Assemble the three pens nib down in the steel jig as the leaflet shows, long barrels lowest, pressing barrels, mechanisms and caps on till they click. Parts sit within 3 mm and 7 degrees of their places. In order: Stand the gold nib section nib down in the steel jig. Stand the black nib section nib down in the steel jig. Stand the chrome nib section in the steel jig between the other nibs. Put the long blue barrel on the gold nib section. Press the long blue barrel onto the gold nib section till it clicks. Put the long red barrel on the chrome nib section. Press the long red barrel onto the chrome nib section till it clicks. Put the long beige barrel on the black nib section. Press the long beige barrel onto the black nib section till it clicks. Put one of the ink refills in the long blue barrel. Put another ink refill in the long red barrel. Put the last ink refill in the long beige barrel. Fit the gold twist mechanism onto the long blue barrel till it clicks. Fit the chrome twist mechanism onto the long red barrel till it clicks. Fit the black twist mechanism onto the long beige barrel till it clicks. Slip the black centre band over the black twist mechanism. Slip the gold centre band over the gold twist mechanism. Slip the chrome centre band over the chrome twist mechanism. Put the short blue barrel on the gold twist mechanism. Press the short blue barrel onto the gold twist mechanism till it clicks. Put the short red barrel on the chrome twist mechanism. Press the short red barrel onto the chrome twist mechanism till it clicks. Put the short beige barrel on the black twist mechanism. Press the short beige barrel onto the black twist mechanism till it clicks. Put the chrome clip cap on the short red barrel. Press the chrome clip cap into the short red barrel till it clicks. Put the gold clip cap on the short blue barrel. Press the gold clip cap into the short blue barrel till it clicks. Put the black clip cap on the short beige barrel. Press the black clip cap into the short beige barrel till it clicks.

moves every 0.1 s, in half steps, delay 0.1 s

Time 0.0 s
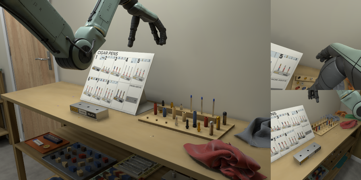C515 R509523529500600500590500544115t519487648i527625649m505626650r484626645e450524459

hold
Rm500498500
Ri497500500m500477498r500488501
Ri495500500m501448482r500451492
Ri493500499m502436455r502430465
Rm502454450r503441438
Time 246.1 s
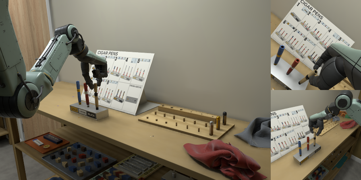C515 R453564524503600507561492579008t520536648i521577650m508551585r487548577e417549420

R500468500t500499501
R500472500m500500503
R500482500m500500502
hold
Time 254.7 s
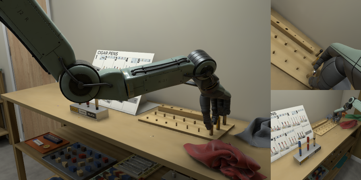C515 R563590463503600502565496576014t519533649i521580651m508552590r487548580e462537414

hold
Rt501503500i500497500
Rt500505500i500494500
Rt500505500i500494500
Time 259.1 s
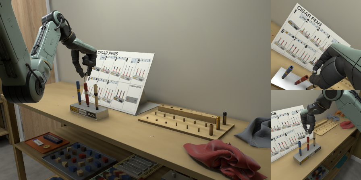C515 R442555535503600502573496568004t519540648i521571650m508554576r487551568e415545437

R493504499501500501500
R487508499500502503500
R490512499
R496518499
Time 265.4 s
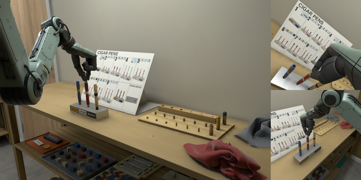C515 R441559536504600503574495567000t519551648i522566650m508552584r487549575e414545435

R499518499
R500522497500500500500m500500499r500500499
hold
hold
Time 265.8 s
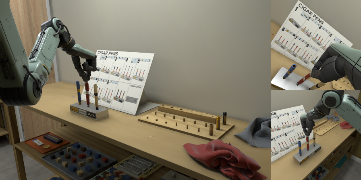C515 R441560535505600505574494567000t519553648i522567651m508552583r487550573e414546434

R500520500
hold
R500516500
R500510500
R500504500
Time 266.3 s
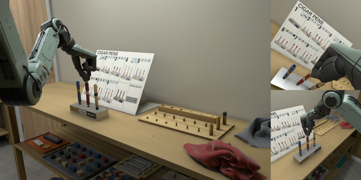C515 R441560536504600504574494567000t519553648i522567651m508552582r487549573e414546434

R501498501
R501490501
R501484499
R503478494t501506497i501491497m500500499
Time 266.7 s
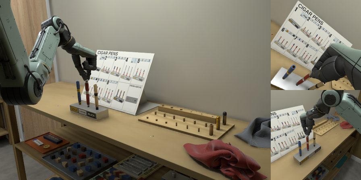C515 R441558536504600504574494567000t519552649i522566651m508552582r487549573e414545436

R506478492t502507497i502490497m500501498r500501499
R506486494t502508497i502489497m500501497r500501498
Rt502510496i502489496m500501497r500501497
Rt502511496i502488496m500500497r500501497
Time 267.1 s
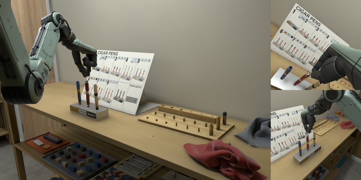C515 R442555534504600504574495567000t519551648i522564650m508554579r487551570e415545436

Rr500501497
Rt501508497i501492497m500500497r500501497
R500498500499496501500t500503498i500497498m499500500r500499500
R500496500497492503500t500492500i499507500m500499506r500498506
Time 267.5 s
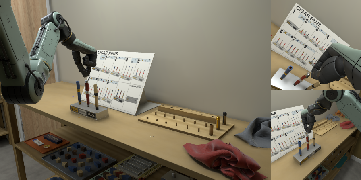C515 R442555534504600503573495568000t519550648i522565650m508553576r487551568e415545436

R500504500499492501500t500482500i498515500m500499509r500497511
R500514500t500482501i498515501r500498510
R500512500t500488500
R500504500t500496500m500500503
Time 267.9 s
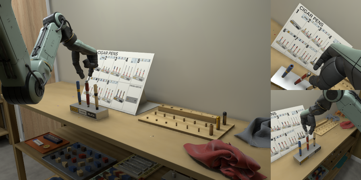C515 R442556535503600502571496571014t519533649i520580651m508552585r487548579e415545436

hold
Rm500500503
Rm500500503
R499508501499500501500
R497518506
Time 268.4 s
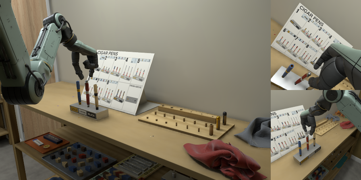C515 R442557535503600502571496571015t519532648i520581651m508552589r487548580e415545436

R497524506
R497526503t500501500
R500522500
R500520500501500501500
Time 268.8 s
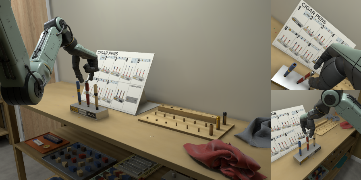C515 R441562536502600502571497571015t519532648i520581651m508552590r487548580e415546434

R500514500
hold
hold
Ri500497499
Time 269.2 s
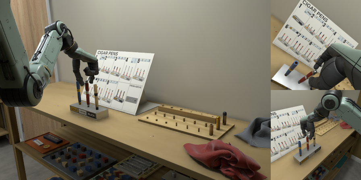C515 R442564536502600502571497571014t519533648i520580651m508552590r487548580e415546433

Rt500504500i501494500
Rt500507500
Rt500509500i500495500
Rt500503500i500495500
Rt500503500
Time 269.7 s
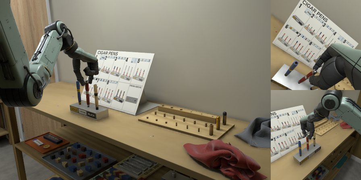C515 R442564536502600502571497571004t519540649i521574651m508552590r487548580e415546433

Ri501496499m500500499
Rt501506498i501494497m500500496r500500497
Rr500500496
Rt501508498i501492498m500500496
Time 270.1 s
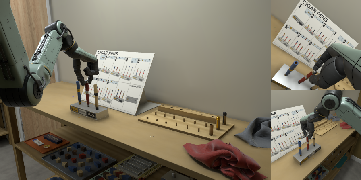C515 R441564536502600502571497571003t519540649i521572650m508552587r487548578e415546433

Rm500500496r500500496
Rm500500496
Rt501507498m500500496r500500497
Rm500500496r500501497
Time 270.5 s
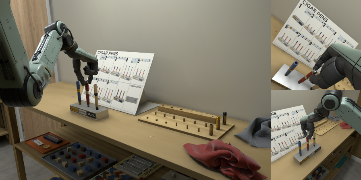C515 R441564536502600502571497571003t519540649i521572650m508553583r487548573e415546433

R499500501
R499500504m500501497r500501498
R497500506
R496502504500502500500r500502499
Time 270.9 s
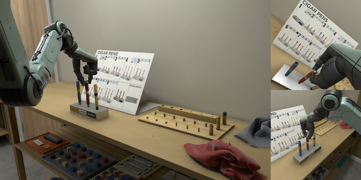C515 R441564536502600502571497571003t519540648i521572650m508553578r487549570e415546434

hold
R500500500
R501500499
R500500494
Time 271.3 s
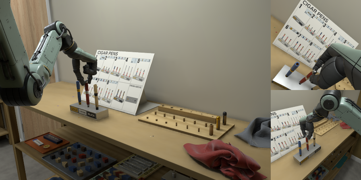C515 R441564537502600502571497570003t519540648i521572650m508554578r487551570e415546434

R500500492
R501500490
hold
hold
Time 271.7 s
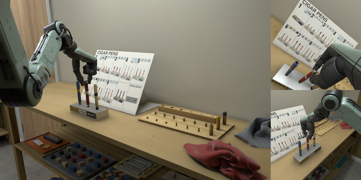C515 R441564535502600502571497570004t519540648i521572650m508554578r487551570e415546433

hold
Rt501504499i501496499
Rt500501500i500499500
Rt500499500i500501500
hold
Rt500499500i500501500
Rt500499500
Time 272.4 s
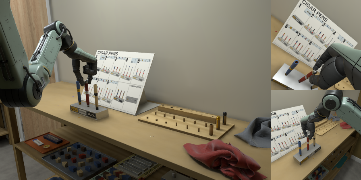C515 R441564535502600502571497570007t519538649i521574651m508554578r487551570e415546433

Rt500496500i499504500
Rt500494500i499507500m500498504r500498504
Rm500499506r500499506
Rt501498500i500503500r500499506
Rm500500503r500499506
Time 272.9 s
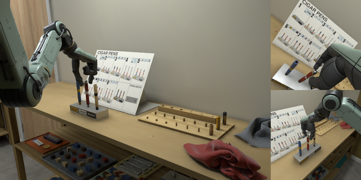C515 R441564535502600502571497570015t519532649i521580651m509552583r487550576e415546433

Rm499500503
R500494500
R500478500m500500503
R506464497m500500503r500500501
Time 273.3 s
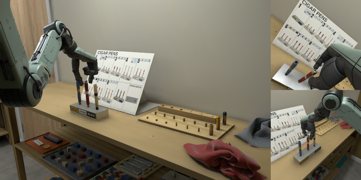C515 R441561535502600502571497570014t520532649i521580651m508552587r487549579e415546433

R521460490
R542470480m500501502
R571492466500498500500
R589510456
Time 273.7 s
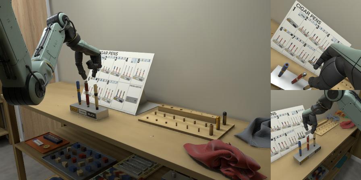C515 R450557531502600502571497570015t520532649i521580651m508553589r487549580e418546433

R596514455500498500500m500500501
R596516455
R595516456499498499500
R593516455
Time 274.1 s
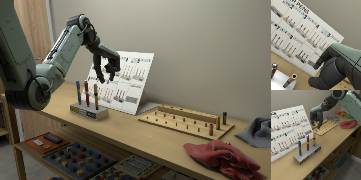C515 R472560521501600502570497572014t520532649i521580651m508553590r487549580e423547427

R593516455
R593516455501500499500
R595514456501498499500
R596514455
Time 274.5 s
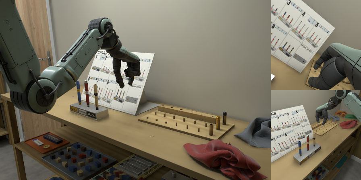C515 R496564509501600503569497573014t520532649i521580651m508553590r487549580e429547423

R595514456
R593516455500498497500
R593514455
R593514455
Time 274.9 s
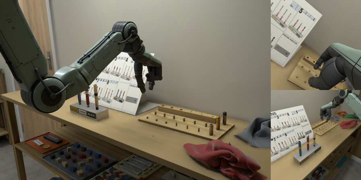C515 R514567501502600503568497574014t520532649i521580651m508553590r487549580e437546422

R595516456
R595516456499498499500
R593514455
R595514454501498499500
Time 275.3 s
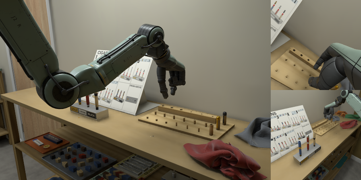C515 R535570491502600502567497574014t520532649i521580651m508553590r487549580e448542422

R595514454
R595514456
R595516456
R592516456500498497500
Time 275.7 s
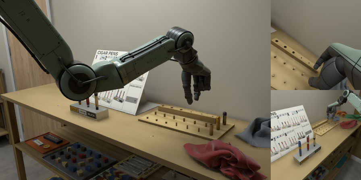C515 R557574481502600503566497575014t520532649i521580651m508553590r487549580e462536421

R586514459
R572516468
R547518479
R523516489499500499500
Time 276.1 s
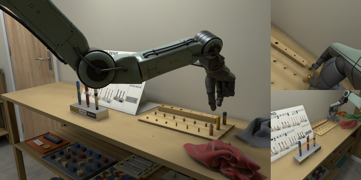C515 R572578473502600503565497576014t520532649i521580651m508553590r487549580e473529420

R508508497
hold
hold
hold
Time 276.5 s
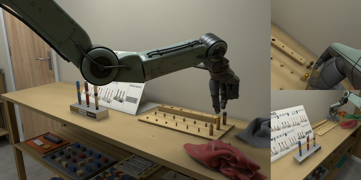C515 R574579473502600502565497576014t520532649i521580651m508553590r487549580e474528420

R496514501
R493528504
R493536507500498500500
R496536504
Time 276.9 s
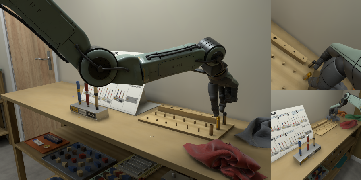C515 R572584474502600502565497576014t520532649i521580651m508553590r487549580e473529420

R499532501
R500526500
R500514500
hold
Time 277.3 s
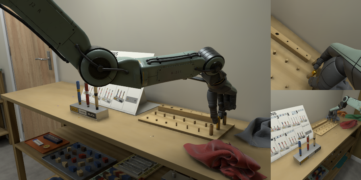C515 R572590474502600502565497576014t520532649i521580651m508553590r487549580e473528420

hold
Rt500502500i500496499
R501500499t500505500i501493500
Ri500494500
R501500499t499504500i500495500
